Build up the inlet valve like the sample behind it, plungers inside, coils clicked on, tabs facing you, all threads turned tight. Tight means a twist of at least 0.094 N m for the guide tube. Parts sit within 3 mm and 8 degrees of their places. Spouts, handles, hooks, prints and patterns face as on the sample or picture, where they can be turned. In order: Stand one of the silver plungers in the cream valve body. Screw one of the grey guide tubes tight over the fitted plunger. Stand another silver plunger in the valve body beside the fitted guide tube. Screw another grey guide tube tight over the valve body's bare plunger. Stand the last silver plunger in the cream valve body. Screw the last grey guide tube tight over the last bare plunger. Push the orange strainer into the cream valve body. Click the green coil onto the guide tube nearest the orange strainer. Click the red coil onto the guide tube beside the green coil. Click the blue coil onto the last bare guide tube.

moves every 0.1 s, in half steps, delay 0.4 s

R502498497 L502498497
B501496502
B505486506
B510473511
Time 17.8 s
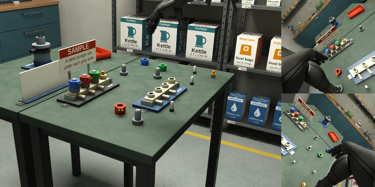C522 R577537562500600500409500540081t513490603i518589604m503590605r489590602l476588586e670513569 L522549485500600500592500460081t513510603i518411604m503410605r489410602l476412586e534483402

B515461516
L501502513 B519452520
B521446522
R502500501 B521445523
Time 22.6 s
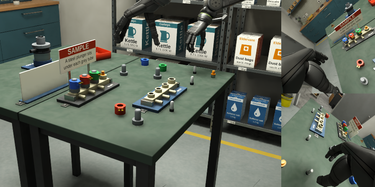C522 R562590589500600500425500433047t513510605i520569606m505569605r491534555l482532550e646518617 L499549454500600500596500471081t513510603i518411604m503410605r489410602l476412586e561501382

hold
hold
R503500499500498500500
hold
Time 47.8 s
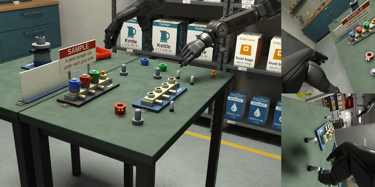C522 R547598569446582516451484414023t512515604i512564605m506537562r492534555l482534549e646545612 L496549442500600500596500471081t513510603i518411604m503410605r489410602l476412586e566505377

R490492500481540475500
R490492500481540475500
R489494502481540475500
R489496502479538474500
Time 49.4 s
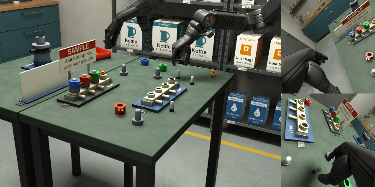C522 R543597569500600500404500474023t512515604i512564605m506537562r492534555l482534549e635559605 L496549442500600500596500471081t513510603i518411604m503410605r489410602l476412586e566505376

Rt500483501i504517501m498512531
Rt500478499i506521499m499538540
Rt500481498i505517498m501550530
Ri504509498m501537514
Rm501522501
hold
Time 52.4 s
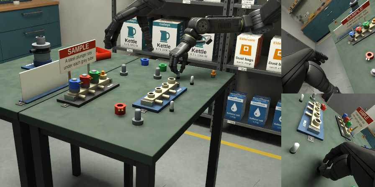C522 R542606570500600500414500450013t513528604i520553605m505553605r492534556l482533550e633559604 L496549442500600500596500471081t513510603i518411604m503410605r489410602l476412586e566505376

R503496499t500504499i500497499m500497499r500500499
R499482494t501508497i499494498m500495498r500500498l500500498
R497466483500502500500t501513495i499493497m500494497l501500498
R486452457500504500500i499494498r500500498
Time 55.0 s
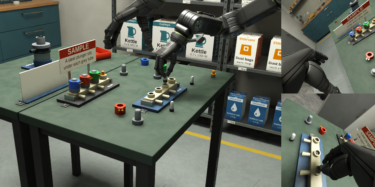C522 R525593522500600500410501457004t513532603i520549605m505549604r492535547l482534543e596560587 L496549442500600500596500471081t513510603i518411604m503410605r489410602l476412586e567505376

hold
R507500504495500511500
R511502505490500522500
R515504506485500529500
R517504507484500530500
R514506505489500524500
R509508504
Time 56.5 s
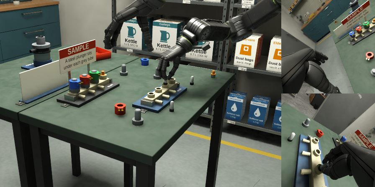C522 R526597523488599494410487458003t514532604i520549605m505547604r491536547l482535543e604564590 L496549442500600500596500471081t513510603i518411604m503410605r489410602l476412586e567505376

Ri499491497
hold
Rt500509497i499494498m500497499
Rt500503499i499498499m500499499
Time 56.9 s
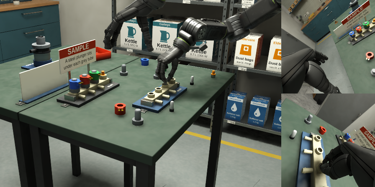C522 R526598523493600496410492457003t514532604i520549605m504547604r491536547l482535543e602564589 L496549442500600500596500471081t513510603i518411604m503410605r489410602l476412586e567505376

R502498501t500499500i499501500m500501500
R502496501t500499500i499502500m500501500
R502492501t500498500i500502500m500502500
R502480501t500498500i500503500m500503500
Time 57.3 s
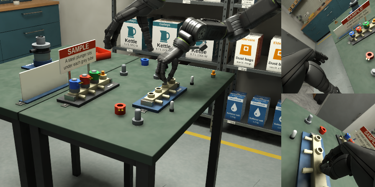C522 R526598523493600496410492457004t513532604i520549605m504547604r491536547l482535543e602564589 L496549442500600500596500471081t513510603i518411604m503410605r489410602l476412586e567505376

R502468504t500494500i500506500m500507500r500499501l500499501
R501470520500492500500t500488501i500511500m500512501l500500502
R499478540501484498500t500484501i500514500m500515501r500498505l500499503
R497490573502476497500m501512500r500499504l501498505
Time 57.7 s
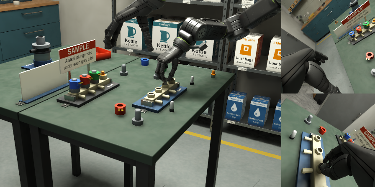C522 R526597522493600496410492457009t513530604i520552605m504550604r491536547l482535543e602563589 L496549442500600500596500471081t513510603i518411604m503410605r489410602l476412586e567505376

R492498601502470497500t499492500m501507500l501499503
R491504620502468497500r500501503l500500502
R489506630502466497500r500501503l500500501
R488508632504466498500t500499500
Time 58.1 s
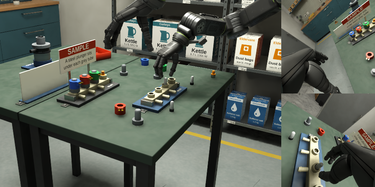C522 R526593527494600497413493451037t513515605i520565605m505564605r491534551l481534546e602560592 L496549442500600500596500471081t513510603i518411604m503410605r489410602l476412586e567505376

R488508632504464498500l500500501
R488508625504464498500r500499501
R490510614502466497500l501500501
R494512590502468497500
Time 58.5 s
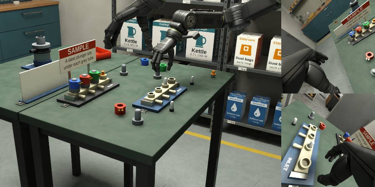C522 R524595546497600497423496436043t512512605i520567605m505567605r491535554l482534548e607553600 L496549442500600500596500471081t513510603i518411604m503410605r489410602l476412586e567505376

R497516565502472497500
R500512539503480499500r500500501l500499501
hold
hold
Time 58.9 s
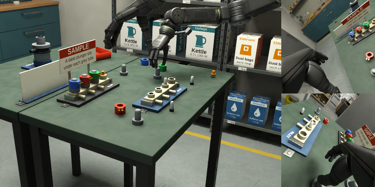C522 R521596565499600498436498423043t513512605i520567605m505567605r491534555l482534549e607550602 L496549442500600500596500471081t513510603i518411604m503410605r489410602l476412586e567505376

hold
hold
hold
R502522501501500498500t500506500i500494500m500494500
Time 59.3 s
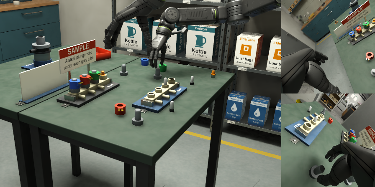C522 R521598570500600499443499418043t513512605i520567605m505567605r491534556l482533550e606550601 L496549442500600500596500471081t513510603i518411604m503410605r489410602l476412586e567505376

R502540501t500511500i500489500m500489500
R502544501t500512500i500488500m500488500
R501532498t500512500i500488500m500488500
Rt500503499i500498499m500498499r500500499
R503506499t501510497i499495498m500495498r500500498l501501498
Rt500501500i500499500m500499500r500500499l501500500
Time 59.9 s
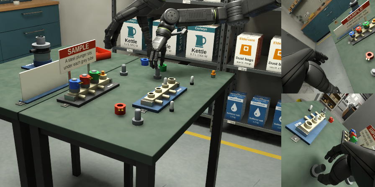C522 R521601570500600500443500418029t513518605i520560605m505560605r491534556l482533550e605551600 L496549442500600500596500471081t513510603i518411604m503410605r489410602l476412586e567505376

Rt501509498i500494499m500494499r500500499l500500499
Rt501516495i499490498m499491497r500500498l500500498
R503498499500498500500t502522491i498489496m499490495
R502484494500490500500t502521492m499491496r500500498
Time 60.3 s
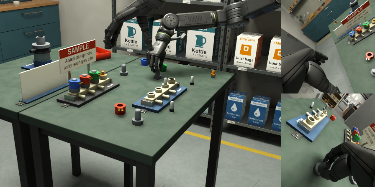C522 R521605570500600500443500418014t513526604i520553604m505553604r491534555l482533549e605552600 L496549442500600500596500471081t513510603i518411604m503410605r489410602l476412586e567505376

R502466482500480500500i498490497m500490496r500500498l501501498e484482499
R505452453500468500500i499489496r500500498
R508446421500460500500r500500498l501501498
R511444391500454500500r500500498l500500498
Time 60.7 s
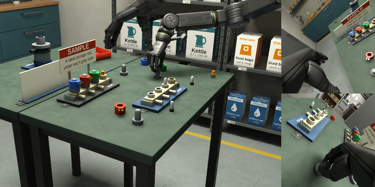C522 R521604570500600500443500418011t512528604i520551605m505551605r492534553l482533548e605552600 L496549442500600500596500471081t513510603i518411604m503410605r489410602l476412586e567505376

R511446372500454500500
R514448362500452500500r500501498l500500498e442480468
R514452358500452500500e434468465
R514456362500452500500e428456461
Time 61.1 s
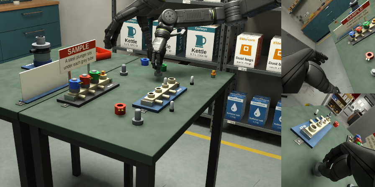C522 R522598562500600500458500409011t512527604i521551605m505551605r492534551l482534545e601549598 L496549442500600500596500471081t513510603i518411604m503410605r489410602l476412586e567505376

R513462371498454499500t503520492r500501498l500501499e428452456
R512472392498458499500e437462455
R510484417497464501500e448468460
R508494450497474501500
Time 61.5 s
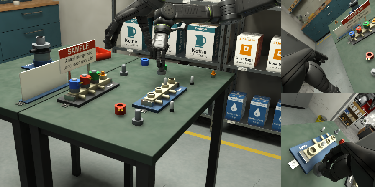C522 R523590541500600501482501402011t512527604i521551605m505551605r492535549l482534543e591545593 L496549442500600500596500471081t513510603i518411604m503410605r489410602l476412586e567505376

hold
R503498492500494500500
hold
hold
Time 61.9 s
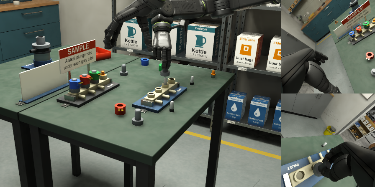C522 R525586524500600500505500400011t512528604i521551605m505551605r492535547l482535543e583540587 L496549442500600500596500471081t513510603i518411604m503410605r489410602l476412586e567505376

hold
R503502502496500502500
R502506504495500504500
R504510505495500504500t504520492i497489496m499490495r500501500
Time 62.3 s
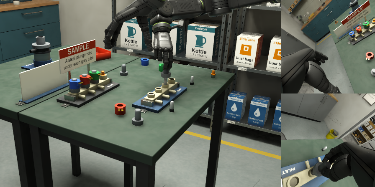C522 R525586522500600500509500400011t512528604i521551605m505551605r492535547l482535543e582539586 L496549442500600500596500471081t513510603i518411604m503410605r489410602l476412586e567505376

R502516504496500502500
R503530502
R502540501
R503540502
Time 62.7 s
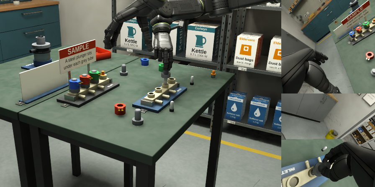C522 R525587522499600498509498400011t512528604i521551605m505551605r492536547l482535543e582540586 L496549442500600500596500471081t513510603i518411604m503410605r489410602l476412586e567505376

R503530502
R503520502
R504514501500504500500
R502508501500528500500
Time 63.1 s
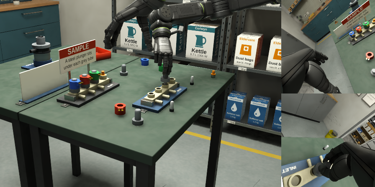C522 R525592522499600497509498400011t513528604i520551605m505551605r492536547l482535543e583543586 L496549442500600500596500471081t513510603i518411604m503410605r489410602l476412586e567505376

R502504501500556500500
R503500502499578502500
R503500502499590502500e537490545
R503500502499594502500
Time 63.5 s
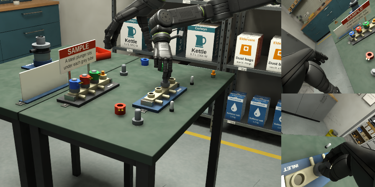C522 R525595522499600498506498400011t513528604i520551605m505550604r492536547l482535543e584545586 L496549442500600500596500471081t513510603i518411604m503410605r489410602l476412586e567505376

R502500501499594502500
R504500501499594502500t501519493
R504500501499594502500
R502500501497596501500
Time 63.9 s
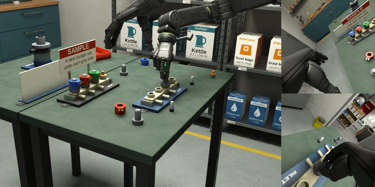C522 R525595522498600499463498407011t514528604i520552605m505550604r492536547l482535543e589544592 L496549442500600500596500471081t513510603i518411604m503410605r489410602l476412586e567505376

R502500501499592502500
R501500503498568503500
hold
R501500503499518502500
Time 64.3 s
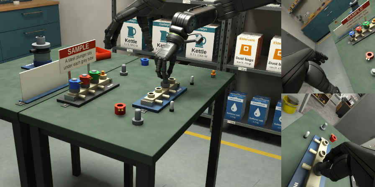C522 R525595522498600501423499437011t513528604i520551605m504551604r492536547l482535543e592545594 L496549442500600500596500471081t513510603i518411604m503410605r489410602l476412586e567505376

hold
hold
hold
Rt501516495i498491497m500493497
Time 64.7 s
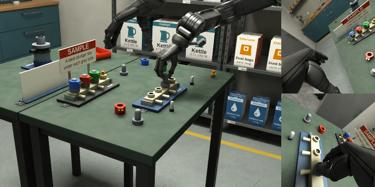C522 R525595522497600500408497461011t513527604i520551605m505550604r492536547l482535543e593549593 L496549442500600500596500471081t513510603i518411604m503410605r489410602l476412586e566505376

R501498503t500505498i499497499m500498499
Rt500499500i500501500m500501500
R499498502t500499500i500501500m500501500
R496498499499500497500t500499500i500502500m500502500
R492498497499500494500t500499500i500503500m500503500
R491496496t500495500i500506500m500506500r500499501l500499501
R487498494t500489499i500511500m500511500r500500503
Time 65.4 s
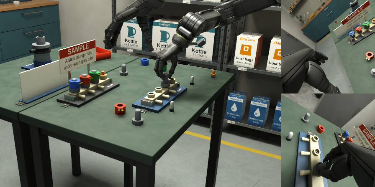C522 R525595522497600501407498462014t513525604i520552605m505551605r492536547l482535543e593549592 L496549442500600500596500471081t513510603i518411604m503410605r489410602l476412586e566505376

R486498493t500483499i500515500m500516501r500498505l500498504
R484498492t499480498i500515500m500516500r500499503
R483496493t500488500m501511500r500498504
R482496490t500497500
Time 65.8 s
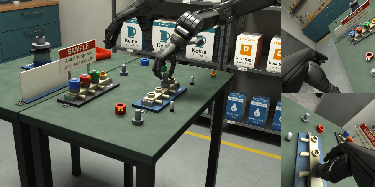C522 R524595522500600500407500463027t513518605i520558605m505557605r492536548l482534543e591549591 L496549442500600500596500471081t513510603i518411604m503410605r489410602l476412586e567505376

R486496485t500503501i500502500r500499503l501500501
R489498481l501500501
R489498478l500500501
R480498479t501506500r500500501l500500501
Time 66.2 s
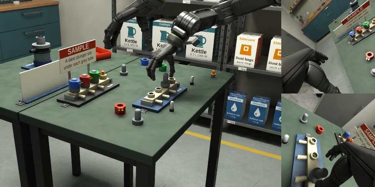C522 R521594520500600500407500462059t513501604i520573605m505573605r492534553l482533547e589549589 L496549442500600500596500471081t513510603i518411604m503410605r489410602l476412586e567505376

R473498486l500500501
R469498496t499510500l500500501
R473500511t496510500l500500502
R483500522t494508500
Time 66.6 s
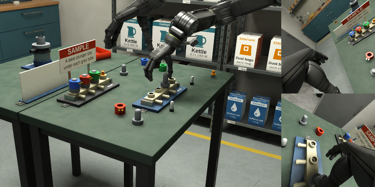C522 R519594517500600500407500462063t514498604i520574605m506573605r492533555l482533548e586549586 L496549442500600500596500471081t513510603i518411604m503410605r489410602l476412586e567505376

R497500529
R510498528t497501500
R521498522t500497500
R530500513t501495500
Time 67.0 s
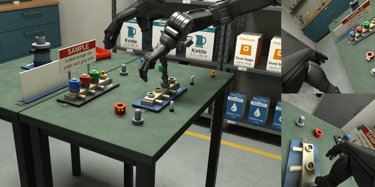C522 R514594517500600500407500463052t513509604i520574605m506573605r492533555l482533550e585549584 L496549442500600500596500471081t513510603i518411604m503410605r489410602l476412586e566505376

R532500502t502493500
R532500492t504490500
R525500481t505490500
R514500473t508491501
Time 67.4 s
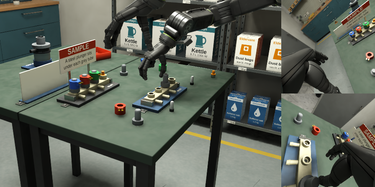C522 R516594521500600500407500462049t509512604i520574605m506573605r492533555l482533550e587548587 L496549442500600500596500471081t513510603i518411604m503410605r489410602l476412586e567505376

R499500470t509496501e480498479
R484500474t508500501
R474500485t505504501
R471500497t502506500
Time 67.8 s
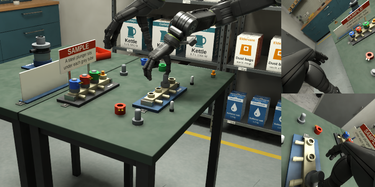C522 R519595520500600500407500462060t509500604i520574605m506573605r492533555l482533550e588549588 L496549442500600500596500471081t513510603i518411604m503410605r489410602l476412586e567505376

R476500510t499507500
R485498522t496507500
R498498528
R509500530t493502500
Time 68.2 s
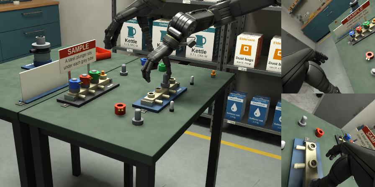C522 R516595516500600500407500462062t519499604i520574605m506573605r492533555l482533550e585549584 L496549442500600500596500471081t513510603i518411604m503410605r489410602l476412586e567505376

R521502526t491499500
R531502519t490495500
R536502507t492490500
R535502495t496487500
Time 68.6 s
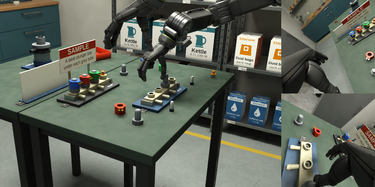C522 R514594519500600500407500463050t519511604i520574605m506573605r492533555l482533550e585548585 L496549442500600500596500471081t513510603i518411604m503410605r489410602l476412586e567505376

R525500481t501487500
R514500473t504490500
R497500472t506494500
R485500475t507499500
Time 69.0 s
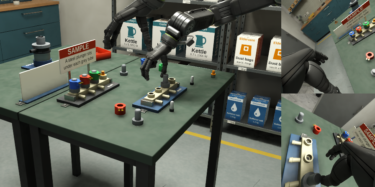C522 R518595521500600500407500463052t506509604i520574605m506573605r492533555l482533550e588549588 L496549442500600500596500471081t513510603i518411604m503410605r489410602l476412586e567505376

R478500483t508504501
R477498487t506507501
R498498484t501509500
R526500484500498500500t498510500
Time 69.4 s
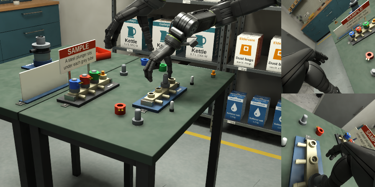C522 R519595517500600500407500462066t509495604i520574605m506573605r492533555l482533550e587549586 L496549442500600500596500471081t513510603i518411604m503410605r489410602l476412586e567505376

R552500516500488500500t497508500
R562502554500480500500t498502500e551484564
R551500561500480500500
R531500543t499499500
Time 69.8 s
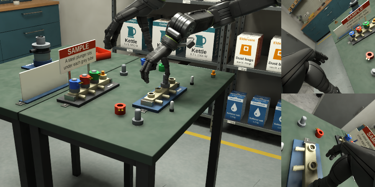C522 R517595514500600500407500462058t515503604i520574605m506573605r492533555l482533550e585550584 L496549442500600500596500471081t513510603i518411604m503410605r489410602l476412586e567505376

hold
hold
hold
hold
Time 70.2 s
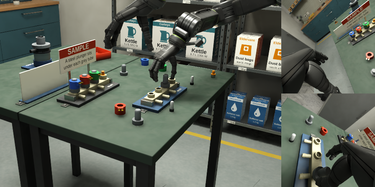C522 R525595522499600500411500454055t513506604i520574605m506573605r492533555l482533550e592548592 L496549442500600500596500471081t513510603i518411604m503410605r489410602l476412586e567505376

R483496493500512500500
R462496484500520500500
R461496476500520500500
R471498471
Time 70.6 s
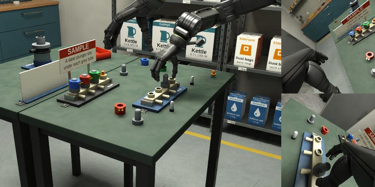C522 R525595522500600500412500453055t513506604i520574605m506573605r492533555l482533550e592548593 L496549442500600500596500471081t513510603i518411604m503410605r489410602l476412586e567505376

R479498474
R479498478499502502500
R473498486
R468500498t497507500
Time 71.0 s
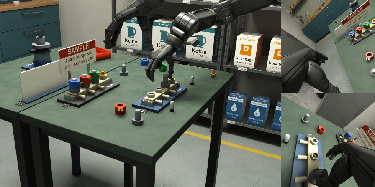C522 R520595519501600501408501461059t512502604i520574605m506573605r492533555l482533550e588549588 L496549442500600500596500471081t513510603i518411604m503410605r489410602l476412586e567505376

R473500511t495507500
R483500522t494506500
R497498529t494503500
R511498529t495500500
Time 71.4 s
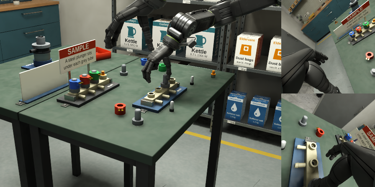C522 R516595516500600500407500462058t517503604i520574605m506573605r492533555l482533550e585549584 L496549442500600500596500471081t513510603i518411604m503410605r489410602l476412586e567505376

R523498523t497498500
R530500513t499497500
R532500502t501495501
R533500494500498500500t503494501
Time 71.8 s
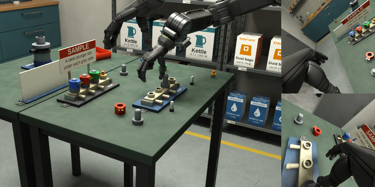C522 R514595519500600500407500462051t511510604i520574605m506573605r492533555l482533550e586548585 L496549442500600500596500471081t513510603i518411604m503410605r489410602l476412586e567505376

R546500500500490500500t505493501
R556500507500480500500t507494500
R548500511500482500500t508497500
Rt503500499
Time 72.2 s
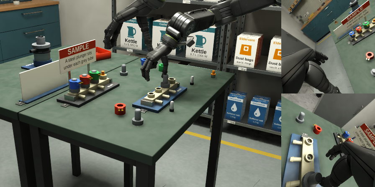C522 R518595521500600500408500462053t506508604i520574605m506573605r492533555l482533550e588549588 L496549442500600500596500471081t513510603i518411604m503410605r489410602l476412586e567505376

R513500506498494499500t500502500
hold
hold
R503498499500500500500
